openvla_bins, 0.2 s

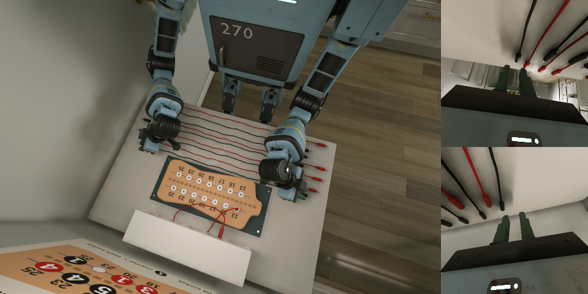R -306 -7 842, -63 29 72, -8 90 -43, 22. L 297 166 763, 66 47 59, 38 -88 27, 22. Base. Camera 836, -5 -33 -94

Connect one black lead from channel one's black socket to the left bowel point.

121 118 137 143 131 121 50 128 128 128 128 128 128 50 128 128 128
